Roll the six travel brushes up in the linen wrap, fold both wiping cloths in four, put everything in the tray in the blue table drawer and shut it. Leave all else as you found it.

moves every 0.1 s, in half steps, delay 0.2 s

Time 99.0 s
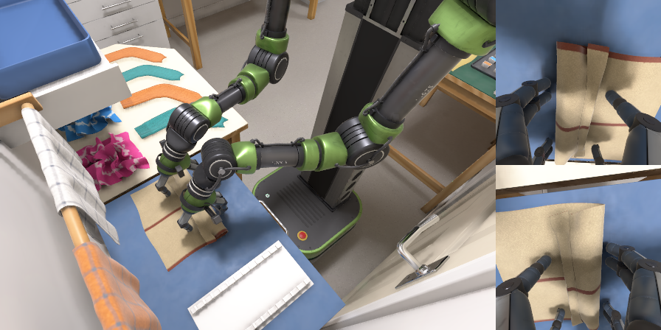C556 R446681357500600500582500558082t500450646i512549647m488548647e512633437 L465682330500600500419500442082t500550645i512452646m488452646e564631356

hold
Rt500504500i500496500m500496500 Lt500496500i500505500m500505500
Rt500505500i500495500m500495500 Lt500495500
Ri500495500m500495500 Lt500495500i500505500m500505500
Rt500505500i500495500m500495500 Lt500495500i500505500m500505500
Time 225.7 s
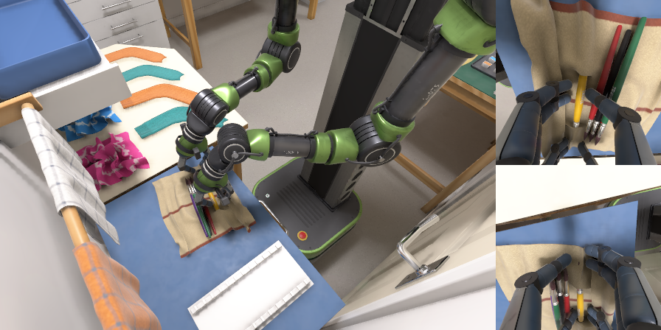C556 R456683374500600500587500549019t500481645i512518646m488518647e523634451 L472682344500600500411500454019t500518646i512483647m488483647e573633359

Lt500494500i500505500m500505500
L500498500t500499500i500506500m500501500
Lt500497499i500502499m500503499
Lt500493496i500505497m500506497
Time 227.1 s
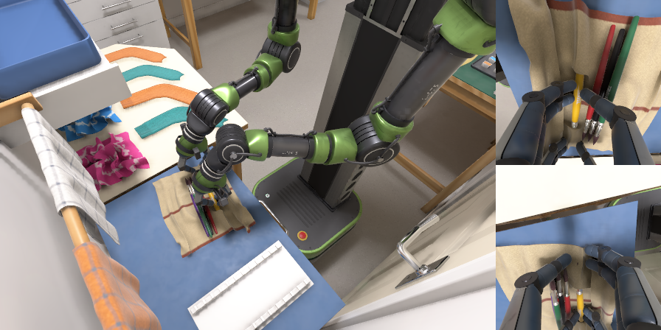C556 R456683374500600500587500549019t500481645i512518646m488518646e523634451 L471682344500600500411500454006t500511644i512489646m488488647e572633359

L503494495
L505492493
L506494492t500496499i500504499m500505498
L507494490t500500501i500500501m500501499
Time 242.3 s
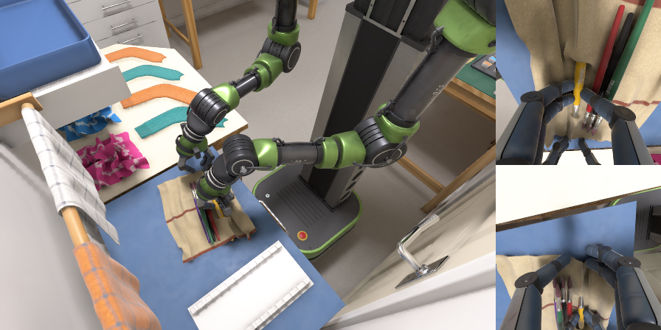C556 R456682374500600500587500549021t500480646i512518647m488518647e523634451 L472682342494599508410498457007t500511645i512487647m488488647e576634359

R509486491
R511490488
R512494486
R512498484
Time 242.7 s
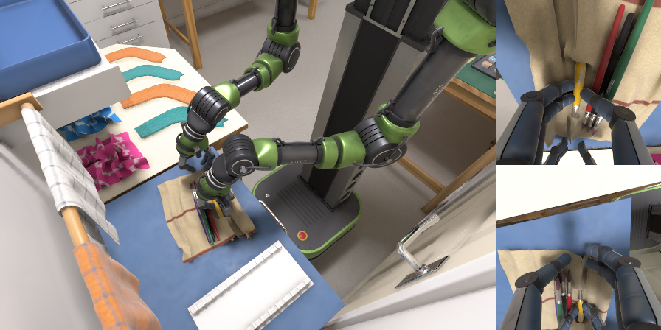C556 R458680372500600500587500549020t500481646i512518647m488518647e523634451 L472682342494599508410498457007t500511645i512487647m488488647e576634359

R513500485
R511506488
R507512493
R504516498
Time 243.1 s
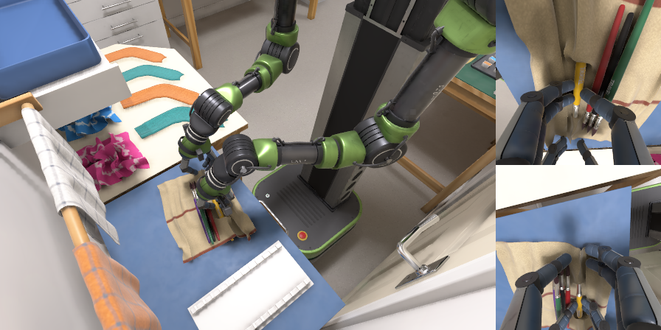C556 R460680370500600500587500549020t500481646i512518647m488518647e522634450 L472682342494599508410498457007t500511645i512487647m488488647e576634359

R503516500
R502514501
R502510501
hold
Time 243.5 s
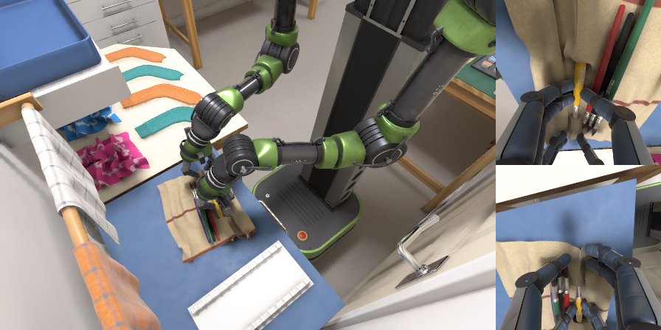C556 R460682369500600500587500549020t500481646i512518647m488518647e522634450 L472682342494599508410498457007t500511645i512487647m488488647e576634359

R502504501
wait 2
L503498500
Rt500500499 L502498497
L503500495
L505500493
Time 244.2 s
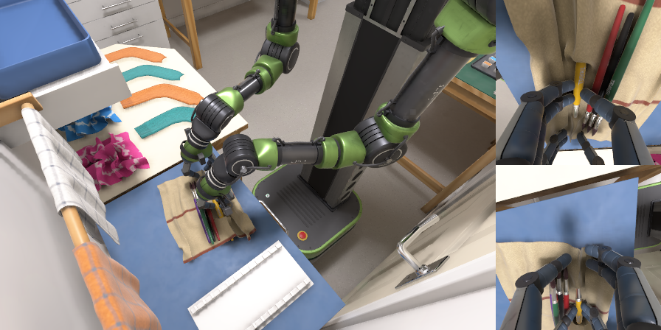C556 R460683369500600500587500549020t500481646i512518647m488518646e522634450 L472682342494599508410498457007t500511645i512487647m488488647e576634359

L506500492
L507500490
Rt500500501m500500501 L507500490
L507500490
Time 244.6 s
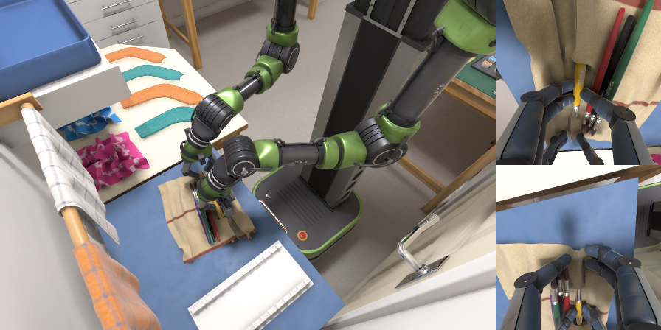C556 R460683369500600500587500549020t500481645i512518647m488518646e522634450 L473682341494599508410498457006t500511645i512487647m488488647e577634359

L505498489
L505498489
Rm500501501 L506500492
Rt500499500 L506500492
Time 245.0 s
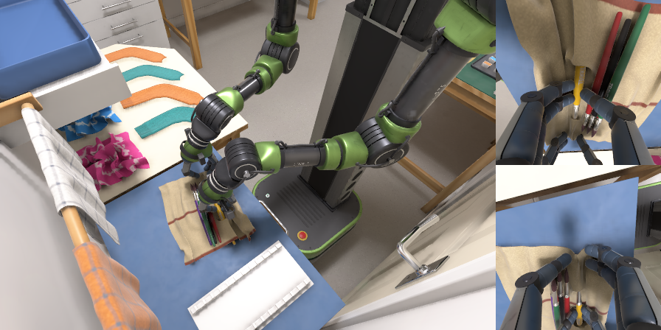C556 R460683369500600500587500549019t500481646i512518647m488517647e522634450 L474682339494599509410498457006t500511645i512487647m488488647e577634358

Rm500502501 L507500490
R500504503 L505500489
L507500490
Rm500503501
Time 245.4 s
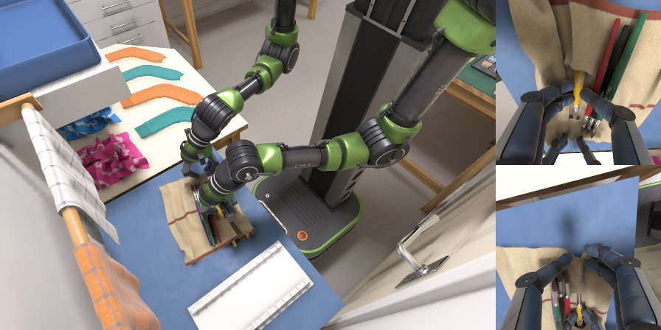C556 R460683369500600500587500549019t500481646i512518647m488516646e522634450 L474682337494599509410498457006t500511645i512487647m488488647e578634358

Rt500499500 L503500495
Rm500504501
hold
Rt500499500m500504501
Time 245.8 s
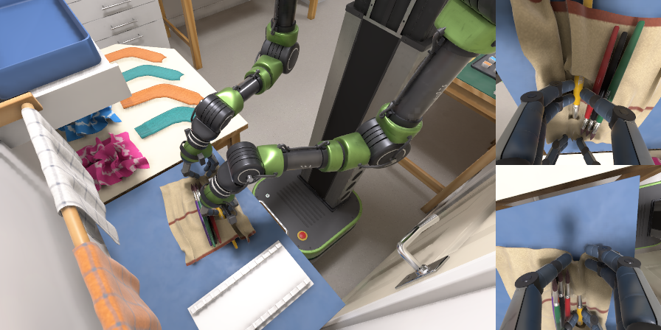C556 R460683369500600500587500549019t500481645i512518647m488516646e522634450 L475682336494599509410498457006t500511645i512487647m488488647e578634358

Rm500504501
hold
Rm500504502
Rm500504502
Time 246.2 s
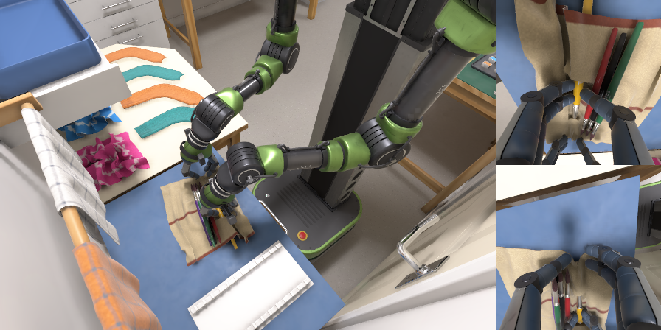C556 R460683369500600500587500549020t500481645i512518647m488517646e522634450 L475682336494599509410498457006t500511645i512487647m488488647e578634358

Rm500505502
hold
hold
hold
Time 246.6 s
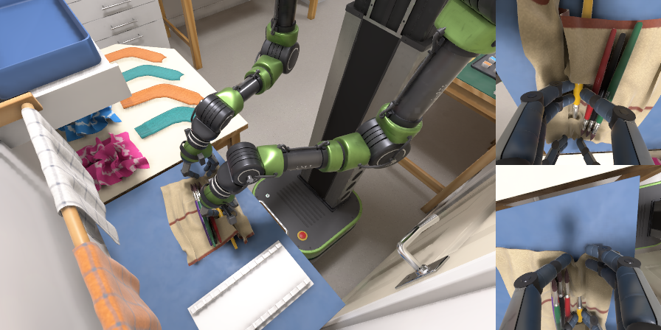C556 R460683369500600500587500549020t500481645i512518647m488517646e522634450 L475682336494599508410498457006t500511645i512487647m488488647e578634358

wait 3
Rm500506502
Rt500500501
hold
hold
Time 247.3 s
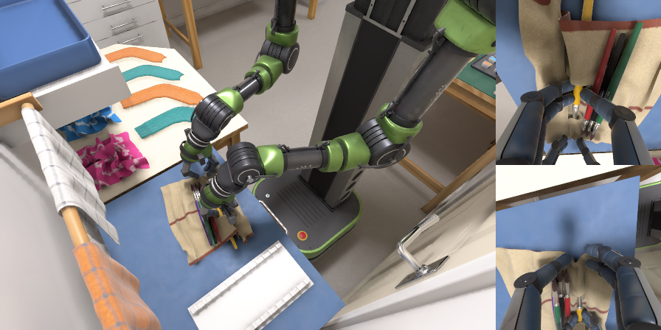C556 R460683369500600500587500549020t500481645i512518647m488517646e522634450 L475682336494599508410498457006t500511645i512487647m488488647e578634358

hold
R502506504
hold
R502508504
hold
Rt500500499
hold
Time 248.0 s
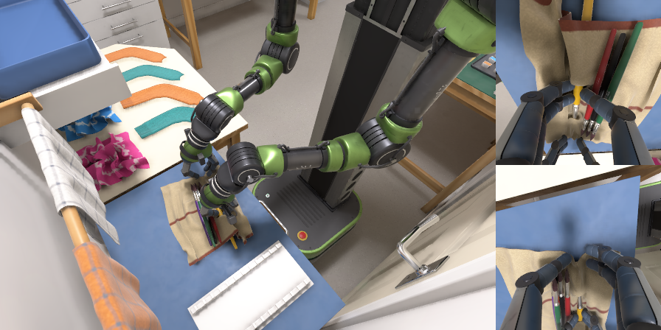C556 R460683369500600499587501549020t500481646i512518647m488518647e522634450 L475682336494599508410498457006t500511645i512487647m488488647e578634358

hold
Rt500499500 L501500498
Rm500505502 L502500497
L503500495
L505500493
L505500493
Rt500500501 L506500492
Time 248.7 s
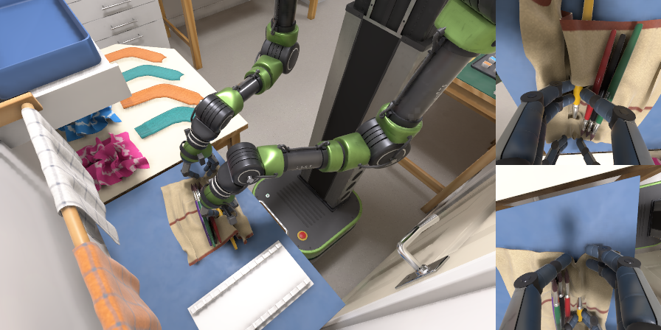C556 R460683369500600499587500549020t500481645i512518647m488518646e522634450 L475682336494599509410498457006t500511645i512487647m488488647e578634358

R502506504 L506500492
L506500492
L504500491
L505500493t500490496i500509497m500508497
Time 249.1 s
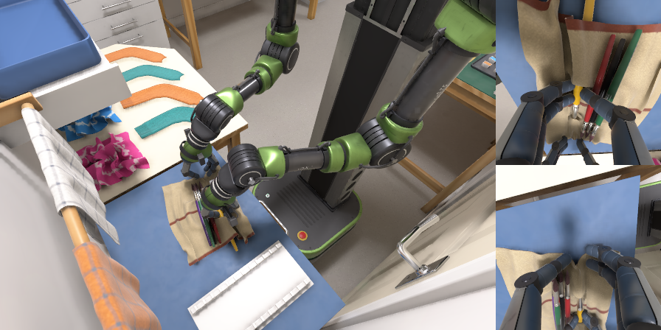C556 R460683369500600499587500549020t500481646i512518647m488518646e522634450 L476682334494599508410498457006t500511645i512487647m488488647e579634358

L503500495t500494498i500506498m500505498
Lt500495498i500505498m500504498
L502500497
Rt500499500m500504503
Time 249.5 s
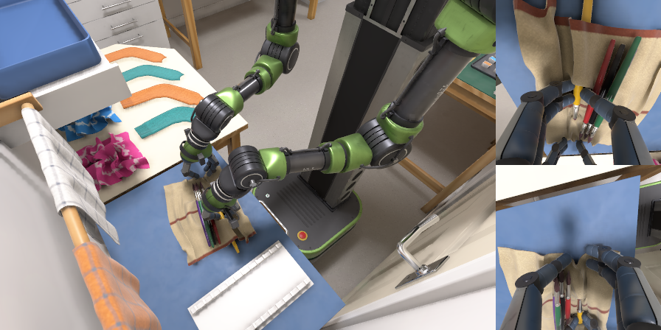C556 R460683369500600499587501549020t500481646i512518647m488518646e522634450 L476682333494599509410498457007t500511645i512487647m488488647e579634358

hold
hold
Rm500505502
L500500503
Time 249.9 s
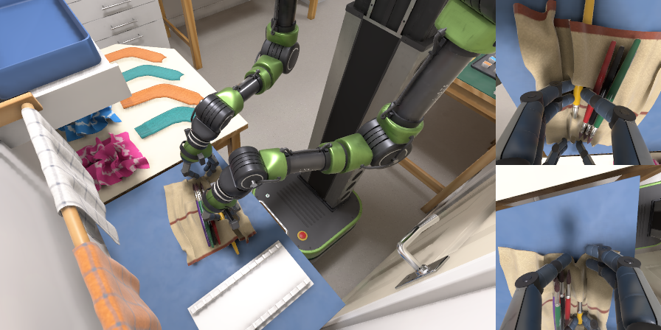C556 R460683369500600499587500549020t500481646i512518647m488517647e522634450 L477682333494599508410498457007t500511645i512487647m488488646e579634358

L498500506
L496500509
L494500515
Rt500501500 L493500520
L492500521
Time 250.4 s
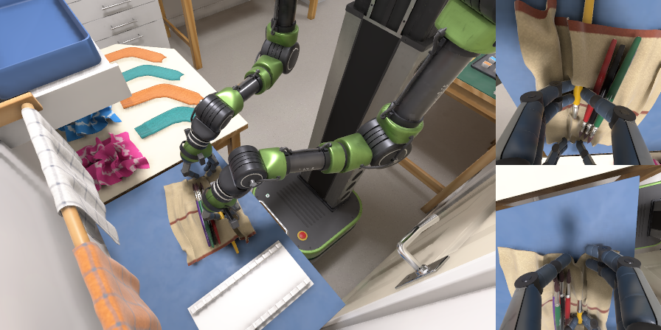C556 R460683369500600500587500549020t500481646i512518647m488518647e522634450 L476682333494599508410498457007t500511645i512487647m488488646e579634358

L491500520
L491500520t500493498i500507498m500506498
Rm500505501 L492500521
Rt500499500 L492500521t500491497i500508498m500507498
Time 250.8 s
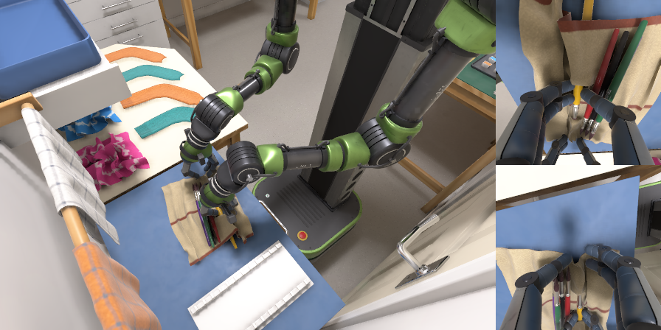C556 R460683369500600500587500549020t500481646i512518647m488518647e522634450 L475682337494599508410498457007t500511645i512487647m488488646e578634358

L492500521
L492500521t500490496i500509497m500508497
L492500519t500489495i500510496m500509496
Rm500505502 L493500517
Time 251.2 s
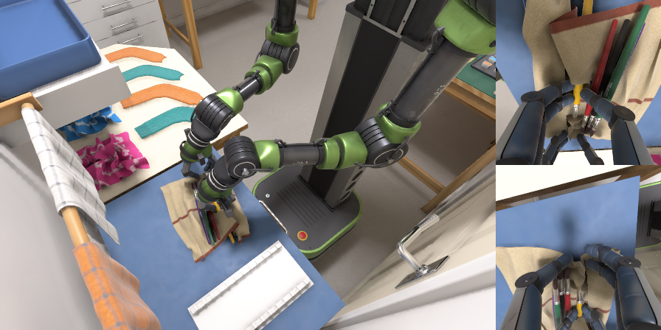C556 R460683369500600500587500549020t500481645i512518647m488518646e522634450 L473682340494599508410498457007t500511645i512487647m488488647e577634358

L496500512
L498500506t500493497i500507497m500506498
Lt500495498i500505498m500504499
hold
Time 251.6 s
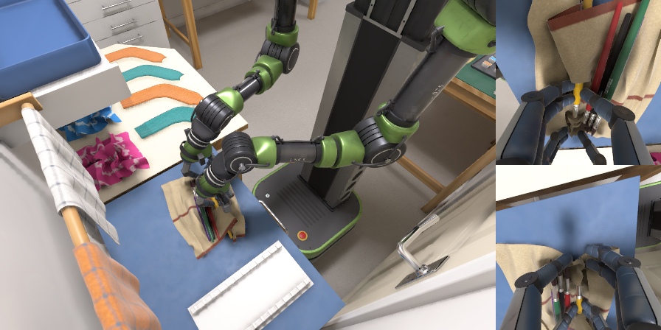C556 R460683369500600500587500549020t500481645i512518647m488518646e522634450 L472682343494599508410498457006t500511645i512487647m488489646e576634359

hold
Lt500495498
Rt500499500 Lt500498499i500503499m500502499
Lt500504500i500499500m500498500
Lt500507500i500496500m500494500
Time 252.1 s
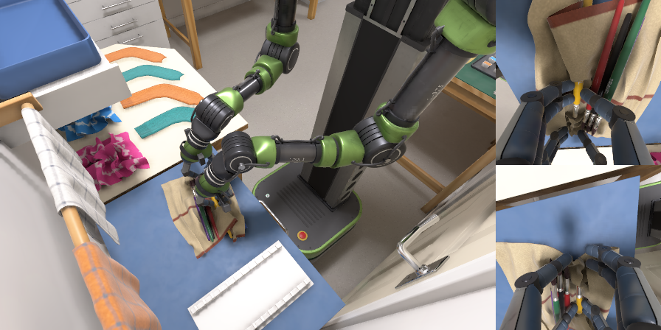C556 R460683369500600500587500549020t500481645i512518647m488518646e522634450 L471682344494599508410498457007t500511645i512487647m488488647e576634359

Lt500507500i500496499m500494500
Lt500507501i500496500
Lt500505501i500498500m500498500
Lt500504501
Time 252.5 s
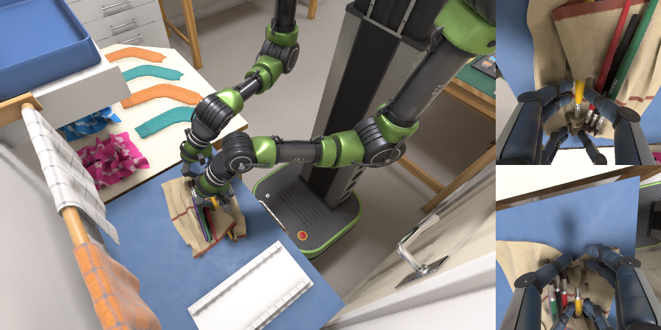C556 R460683369500600500587500549020t500481645i512518647m488518646e522634450 L471682343494599508410498457017t500517645i512483646m488483647e576634359

hold
Lt500502500
Rm500505503 Lt500501500
hold
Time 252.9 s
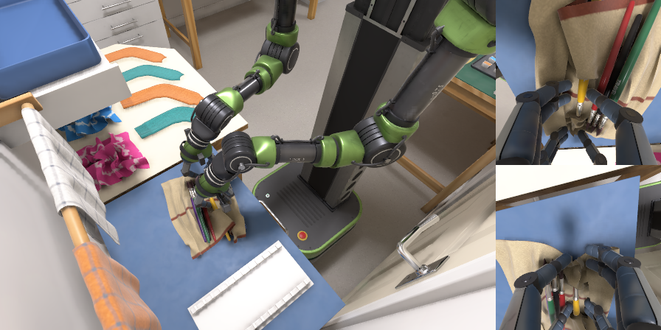C556 R460683369500600500587500549020t500481645i512518647m488518646e522634450 L471682343494599508410498457022t500521646i512482647m488482647e576634359

Rt500499501
Rt500500501 Lt500499500
hold
R502502504t500501500m500505502 L502496501
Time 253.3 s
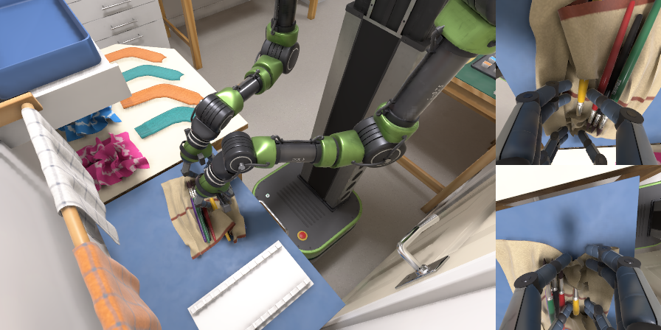C556 R460683369500600500587500549021t500480646i512518647m488518647e522634450 L471682344494599508410498457022t500521646i512482647m488482647e576634359

R502496504 L502490501t500499500
R502486504 L502482501
R503476502m500504501 L502476501
R504468498m500500499 L501472498
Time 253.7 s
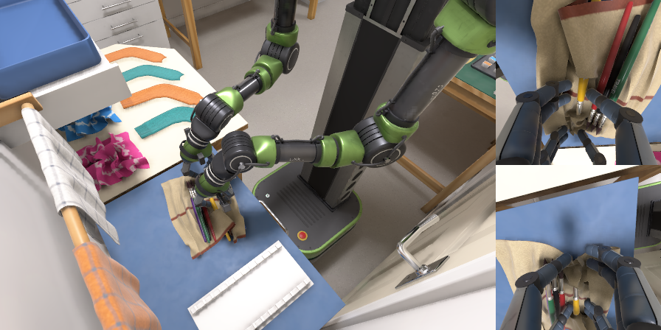C556 R460682369500600500587500549022t500481646i512518647m488521648e522634450 L471681343494599508410499457021t500520645i512482647m488482647e576634359

R505466493m500497499 L505470493
R506472487m500496499 L512476484500498500500
R510478483498502499500m500497499 L515482476498498499500
R512486479 L518490471498496499500
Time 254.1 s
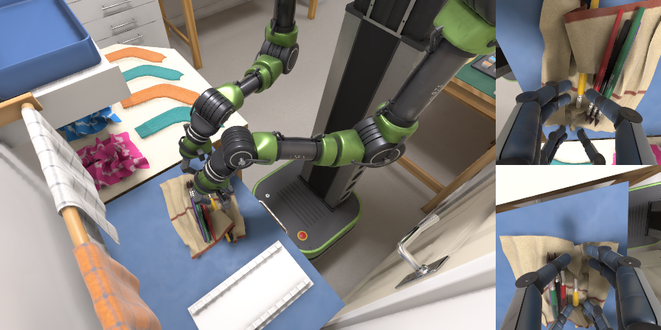C556 R460677368500600500587500549021t500481646i512518647m488520648e522634449 L472676343494599508410498457020t500519645i512482647m488482647e575634359

R513490475 L518494468498496499500
R513494475498502499500 L519496467498496499500
R513496475 L518498468498496499500
R513498478497502498500 L519498470497496498500
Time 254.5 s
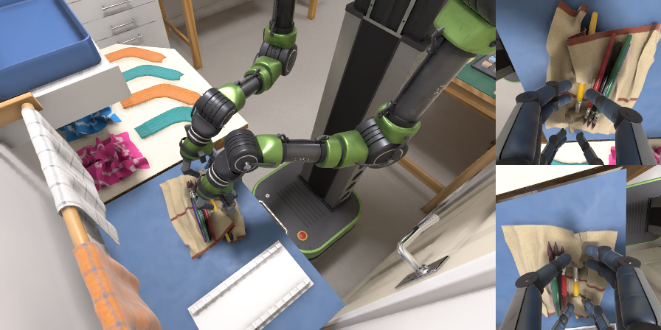C556 R462675364500600499588500548020t500481646i512518647m488518647e521634447 L475675337495600508411499455020t500519645i512482647m488482647e577634358

R513498475 L519498470
R513498475 L520498468497496498500
R513496475498502499500 L519498467
R513496478 L519498467498496499500
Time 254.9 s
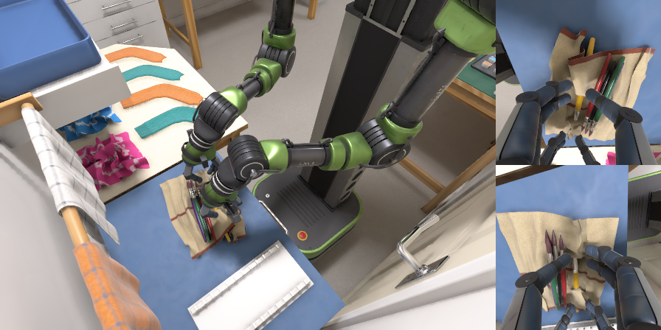C556 R465674359501600498588500547020t500481646i512518647m488518647e519634444 L478674331496600506412499452020t500519645i512482647m488482647e578634358

R515496476497502498500 L518498468498496499500
R513498478 L518498471498496499500
R512498479 L517498473
R509498484498500499500 L513498478498498499500
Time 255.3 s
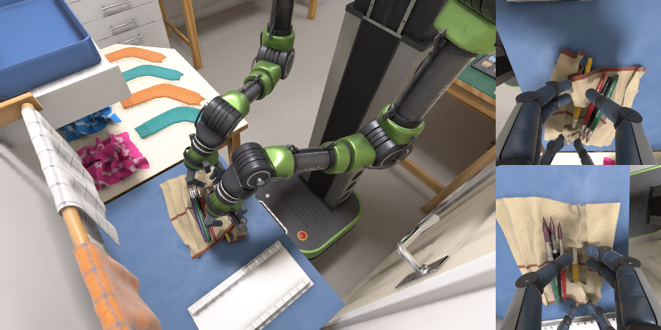C556 R467674355502600497589500546020t500481646i512518647m488518647e518634442 L481674325496600505413499450020t500519645i512482647m488482647e579634358

R505496489 L509498484498498499500
R503498495 L506498492
hold
hold
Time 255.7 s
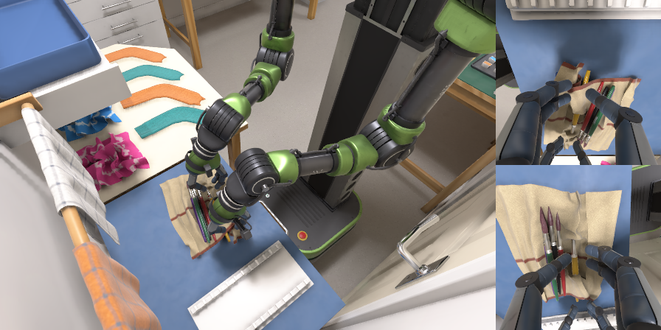C556 R468674352503600496589499546020t500481646i512518647m488518647e518634440 L483674321497600505414500449020t500519645i512482647m488482647e580634358

hold
R501500498498502499500i500499500m500499500 L500500503
R502500494 L498502503500498500500
R503502490497502498500 L495504507500496500500
R504504488495502497500 L493504507500496500500
R505506486493504495500 L491504509502494501500
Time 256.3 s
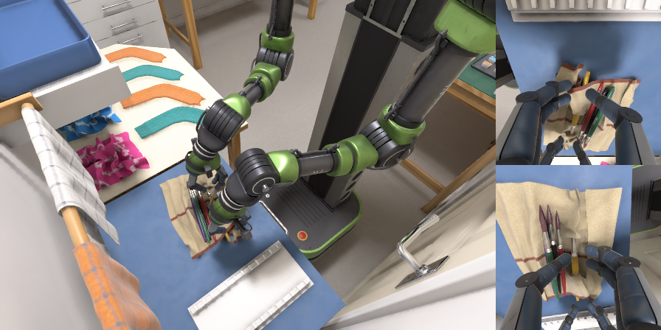C556 R468674352503600495589499546020t500481646i512518647m488518647e517633439 L483674321497600504414500449020t500519645i512482647m488482647e580634358

R505506486493504495500 L491504509502494501500
R504506483493504495500 L491506509502494501500
R504506483493502495500 L493506510500494500500
R504508483492504494500 L493508510500494500500
